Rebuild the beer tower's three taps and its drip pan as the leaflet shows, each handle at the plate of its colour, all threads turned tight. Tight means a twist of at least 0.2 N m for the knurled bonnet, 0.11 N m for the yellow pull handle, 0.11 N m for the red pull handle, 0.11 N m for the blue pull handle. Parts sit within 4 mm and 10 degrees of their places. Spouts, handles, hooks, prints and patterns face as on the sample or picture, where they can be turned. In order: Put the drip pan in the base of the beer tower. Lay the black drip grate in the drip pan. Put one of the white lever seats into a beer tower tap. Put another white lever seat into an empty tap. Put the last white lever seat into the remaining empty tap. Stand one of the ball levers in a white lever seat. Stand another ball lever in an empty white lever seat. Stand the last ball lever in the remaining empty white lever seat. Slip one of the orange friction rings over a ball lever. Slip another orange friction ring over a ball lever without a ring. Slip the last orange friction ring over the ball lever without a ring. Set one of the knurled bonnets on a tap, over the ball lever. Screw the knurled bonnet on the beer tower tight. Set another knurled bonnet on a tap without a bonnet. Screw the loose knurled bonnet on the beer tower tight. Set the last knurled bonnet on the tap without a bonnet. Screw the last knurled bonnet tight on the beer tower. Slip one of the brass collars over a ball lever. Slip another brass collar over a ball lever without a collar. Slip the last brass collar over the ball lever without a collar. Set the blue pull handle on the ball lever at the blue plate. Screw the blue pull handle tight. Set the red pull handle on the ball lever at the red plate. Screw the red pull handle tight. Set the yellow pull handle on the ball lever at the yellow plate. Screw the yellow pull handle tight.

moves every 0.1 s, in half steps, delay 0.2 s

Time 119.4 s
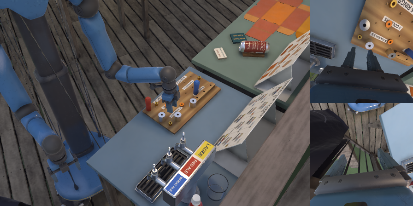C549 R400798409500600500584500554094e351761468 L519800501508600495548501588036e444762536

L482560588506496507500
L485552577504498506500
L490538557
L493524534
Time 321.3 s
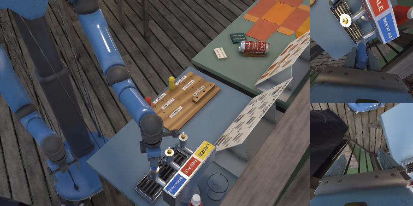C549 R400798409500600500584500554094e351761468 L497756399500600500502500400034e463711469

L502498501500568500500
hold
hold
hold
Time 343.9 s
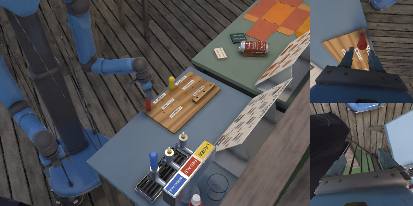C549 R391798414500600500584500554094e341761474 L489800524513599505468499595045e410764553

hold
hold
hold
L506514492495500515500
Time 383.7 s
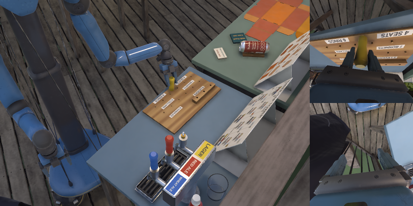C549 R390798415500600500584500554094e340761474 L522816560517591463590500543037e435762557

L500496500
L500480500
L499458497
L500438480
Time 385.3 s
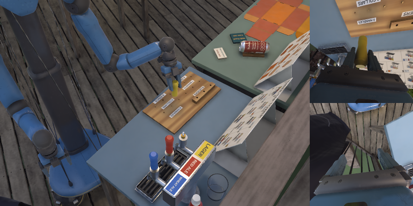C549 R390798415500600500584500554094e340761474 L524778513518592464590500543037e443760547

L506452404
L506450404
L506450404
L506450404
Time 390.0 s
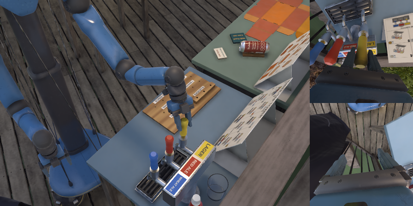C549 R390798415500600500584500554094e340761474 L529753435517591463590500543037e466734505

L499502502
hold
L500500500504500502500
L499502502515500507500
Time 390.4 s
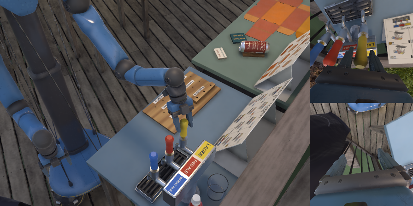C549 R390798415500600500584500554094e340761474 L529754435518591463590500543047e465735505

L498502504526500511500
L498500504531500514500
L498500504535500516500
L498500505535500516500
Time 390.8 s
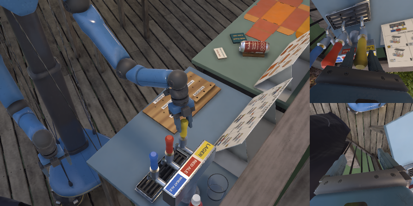C549 R390798415500600500584500554094e340761474 L529755435513595473590500543041e468730502

L496500505530492516500
L498498504517454510500
L498498504505414502500
L499498502500396500500
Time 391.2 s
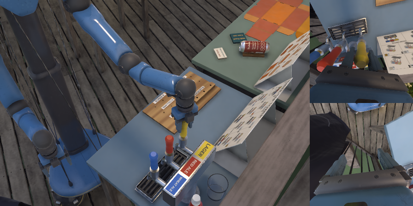C549 R390798415500600500584500554094e340761474 L528755436500600499587500549041e473715493

L499498502500394500500
L500498500500394500500
L500500500500394500500
L500500500498394499500
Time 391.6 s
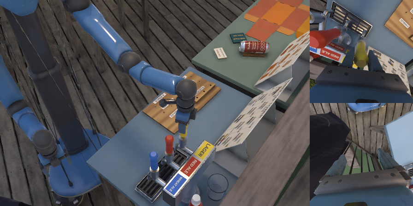C549 R390798415500600500584500554094e340761474 L528755436500600500537500593041e473713492

L500500500498392499500
L500500500500392500500
L499498502500394500500
L499498502500394500500
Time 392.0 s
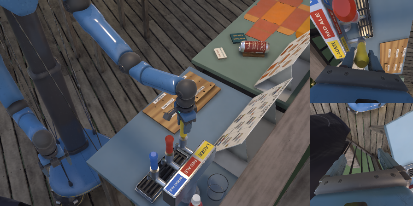C549 R390798415500600500584500554094e340761474 L528755436500600500458500591041e473713492

L500500500500394500500
L500500500500392500500
L498500499500392500500
L500498500500394500500
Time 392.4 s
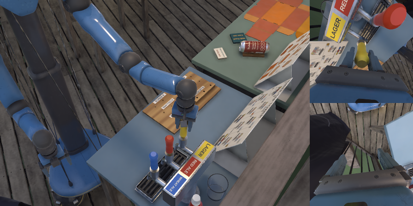C549 R390798415500600500584500554094e340761474 L528755436500600500403500522041e473713492

L500498500500402500460
L499498502500438500500
L499500502500478500500
L500500500
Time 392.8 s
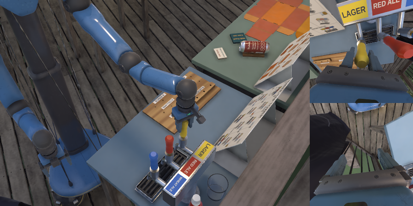C549 R390798415500600500584500554094e340761474 L528755436500600500413500450041e473713492

hold
hold
L500500500500508500500
L500500500500550500500
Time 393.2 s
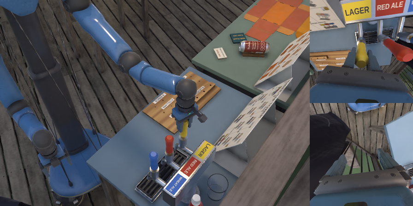C549 R390798415500600500584500554094e340761474 L528755436500600500415500447033e473713492

L500500500500594500500
L499500502500614500500
L499500502500618500500
L499500502500618500500
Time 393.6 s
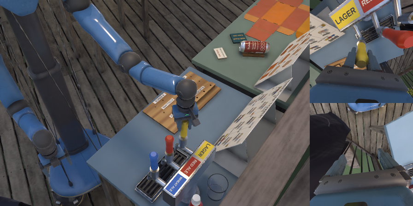C549 R390798415500600500584500554094e340761474 L528755436500600500402500481033e473713492

L499500502500618500500
L499500502500618500500
L500500500502618501500
L500500500502620501500
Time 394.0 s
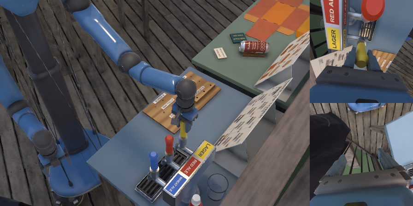C549 R390798415500600500584500554094e340761474 L528755436500600499424501565033e473713492

L499500502500618500500
L499500502500618500500
L499500502500618500500
L499500502500618500500
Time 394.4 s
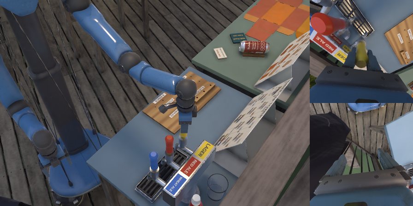C549 R390798415500600500584500554094e340761474 L528755436500600499515501599033e473713492

L500500500501618498500
L500500500501620498500
L500500500500620500500
L502500501500618500500
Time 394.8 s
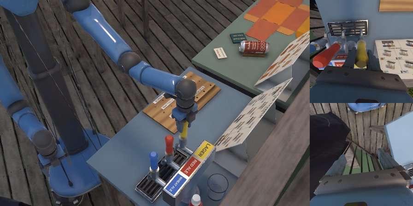C549 R390798415500600500584500554094e340761474 L528755436500600499587500550033e473713492

L500500500500618500500
L500500500501618498500
L500500500501618498500
L500500500500618500500
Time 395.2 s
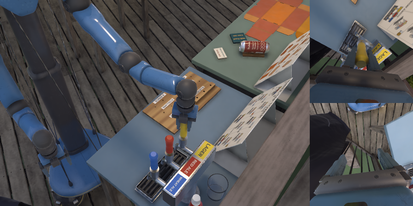C549 R390798415500600500584500554094e340761474 L528755436500600500596500474033e473713492

L500500500500618500500
L499500502500618500500
L499500502500620500500
L500500500500618500500
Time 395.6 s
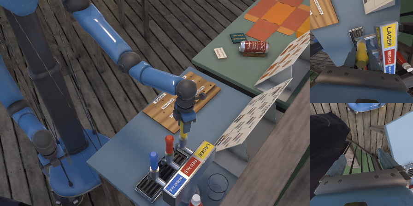C549 R390798415500600500584500554094e340761474 L528755436500600500540500408033e473713492

L500500500500610500500
L500500500500570500500
hold
hold
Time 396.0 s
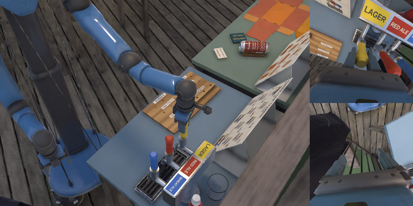C549 R390798415500600500584500554094e340761474 L528755436500600500449500414033e473713492

hold
L499500502500500500510
L499500502500500500508
hold
hold
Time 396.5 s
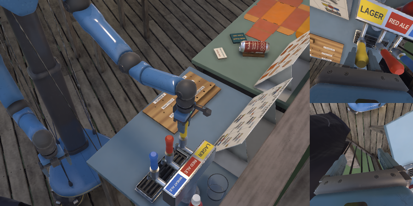C549 R390798415500600500584500554094e340761474 L528755436500600500445500416033e473713492

hold
hold
L500498500500474500500
L500498500500426500500
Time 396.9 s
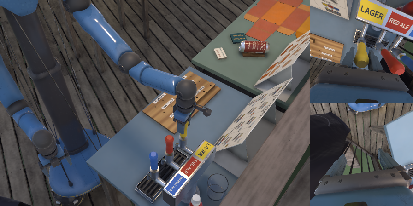C549 R390798415500600500584500554094e340761474 L528755436500600500446500416041e473713492

L500500500500392500500
L500500500500382500500
L500498500500382500500
L500498500500382500500
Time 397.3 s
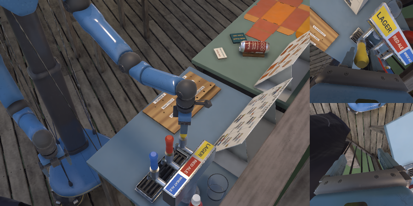C549 R390798415500600500584500554094e340761474 L528755436500600500502500400041e473713492

L499500502500382500500
L499500502500382500500
L500500500500382500500
L500498500500382500500
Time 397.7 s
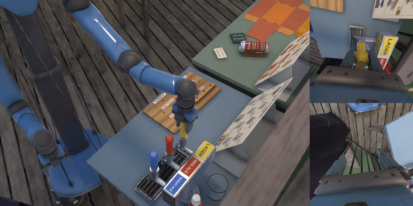C549 R390798415500600500584500554094e340761474 L528755436500600500572500431041e473713492

L500498500500380500500
L500500500500380500500
L499500502500382500500
L497498501500382500500
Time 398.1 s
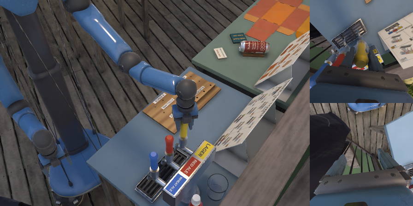C549 R390798415500600500584500554094e340761474 L528755436500600500597500525041e473713492

L498498499500382500500
L500500500500382500500
L500500500500382500500
L500500500500382500500
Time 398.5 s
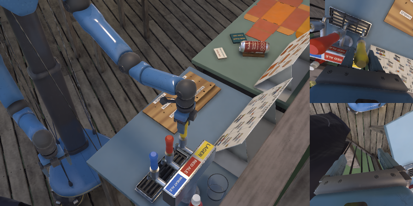C549 R390798415500600500584500554094e340761474 L528755436500600500551500586041e473713492

L500498500500382500500
L499498502500382500500
L499500502500380500500
L500500500500382500500
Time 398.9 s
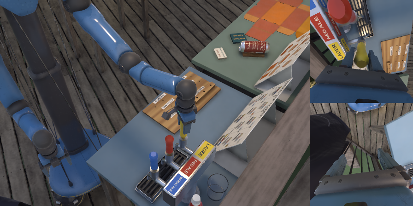C549 R390798415500600500584500554094e340761474 L528755436500600500454500589041e473713492

L500498500500382500500
L500498500500380500500
L500500500500380500500
L499500502500382500500
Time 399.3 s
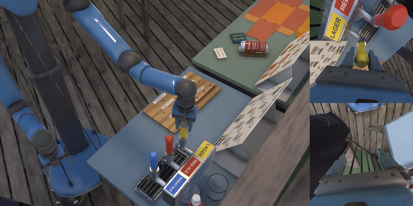C549 R390798415500600500584500554094e340761474 L528755436500600500405500531041e473713492

L499498502500410500460
L500498500501456498500
hold
hold
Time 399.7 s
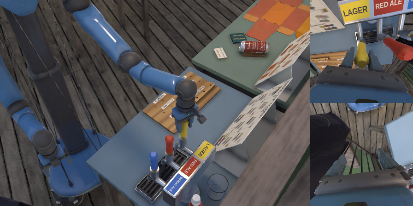C549 R390798415500600500584500554094e340761474 L528755436500600500415500448041e473713492

hold
hold
L499500502499528502500
L499500502499574502500
L497500501500606500500
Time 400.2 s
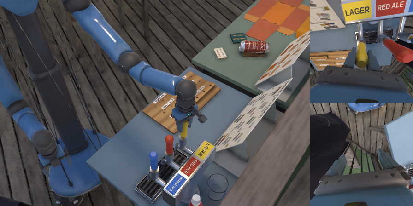C549 R390798415500600500584500554094e340761474 L528755436500600500415501447033e473713492

L498500499500616500500
L500500500499618502500
L499500502499620502500
L499500502500620500500
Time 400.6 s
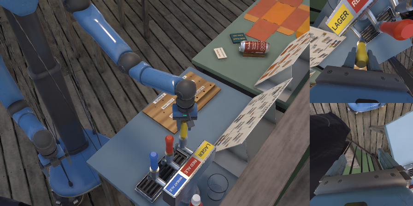C549 R390798415500600500584500554094e340761474 L528755436501600500401501514033e473713492

L497500501502618501500
L499500502502618501500
L499500502502618501500
L499500502502618501500
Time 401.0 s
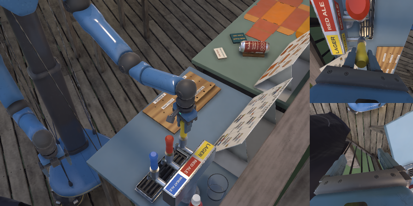C549 R390798415500600500584500554094e340761474 L528755436501600499441501581033e473713492

L499500502502618501500
L499500502502618501500
L499500502500618500500
L501500503501618498500
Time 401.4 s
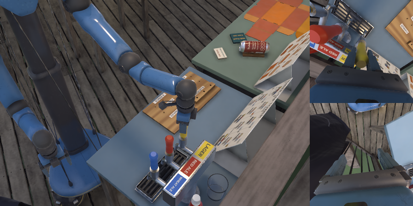C549 R390798415500600500584500554094e340761474 L528755436500600499526501597033e473713492

L501500503501618498500
L501500503501618498500
L502500501501620498500
L502500501501620498500
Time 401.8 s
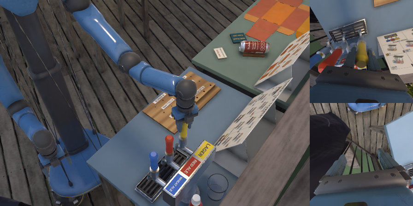C549 R390798415500600500584500554094e340761474 L528755436500600499595500530033e473713492

L502500501501618498500
L500500500501618498500
L500500500500618500500
L500500500500618500500
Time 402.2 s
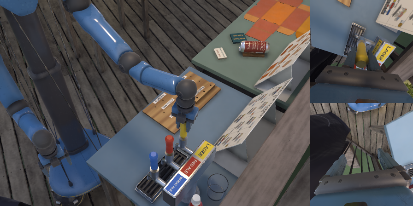C549 R390798415500600500584500554094e340761474 L528755436500600500582500443033e473713492

L500500500500620500500
L500500500500620500500
L500500500500618500500
L500500500500592500500
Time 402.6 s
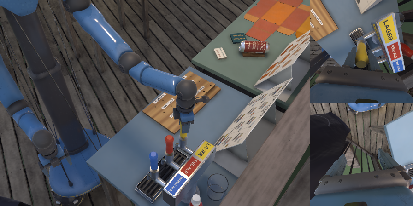C549 R390798415500600500584500554094e340761474 L528755436500600500518500402033e473713492

L499500502499544502500
hold
hold
L498500499500500500500
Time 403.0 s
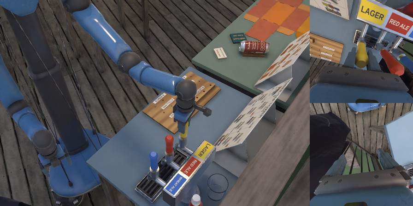C549 R390798415500600500584500554094e340761474 L528756436500600500446500416033e473713492

L498500499500500500510
L498500499500500500508
hold
hold
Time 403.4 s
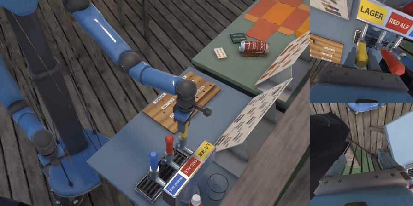C549 R390798415500600500584500554094e340761474 L528756436500600500446500416033e473713492

hold
hold
L499498502500474500500
L499498502500426500500
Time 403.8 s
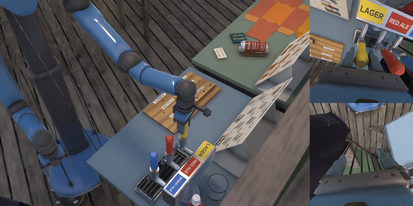C549 R390798415500600500584500554094e340761474 L528756436500600500446500416041e473713492

L500500500500392500500
L500500500500382500500
L500498500500382500500
L500498500500382500500
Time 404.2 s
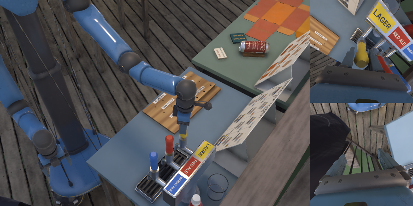C549 R390798415500600500584500554094e340761474 L528756436500600500490500400041e473713492

L500500500500382500500
L499500502500382500500
L499500502500380500500
L500498500500380500500
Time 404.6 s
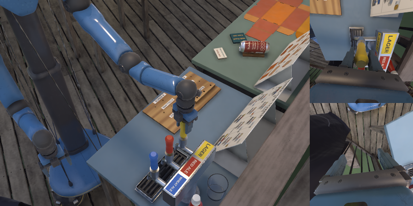C549 R390798415500600500584500554094e340761474 L528756436500600500564500423041e473713492

L500498500500382500500
L500500500500382500500
L499500502500382500500
L499500502500382500500
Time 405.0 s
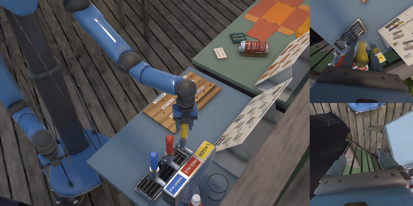C549 R390798415500600500584500554094e340761474 L528755436500600500599500514041e473713492

L500498500500382500500
L500498500500382500500
L500498500500382500500
L500500500500380500500
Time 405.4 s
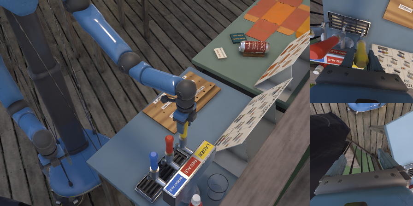C549 R390798415500600500584500554094e340761474 L528756436500600500551500586041e473713492

L500500500500380500500
L499500502500382500500
L499498502500382500500
L500498500500382500500
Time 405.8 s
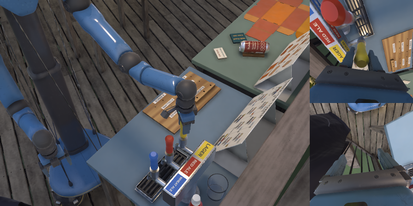C549 R390798415500600500584500554094e340761474 L528756436500600500464500593041e473713492

L500500500500382500500
L498500499500382500500
L500500500500382500500
L500498500501382498500
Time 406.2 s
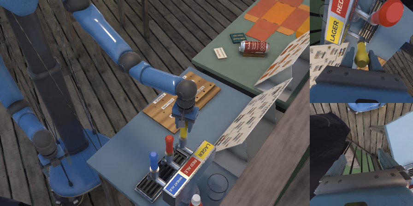C549 R390798415500600500584500554094e340761474 L528756436500600500405500531041e473713492

L499498502501408498460
L497498501500456500500
L500500500500488500500
L500500500
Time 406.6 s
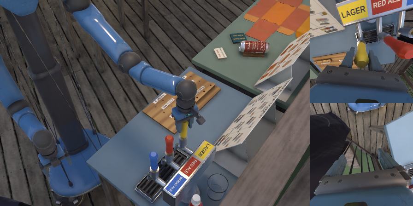C549 R390798415500600500584500554094e340761474 L528756436500600500413500451041e473713492

hold
hold
L500500500500528500500
L500500500500576500500
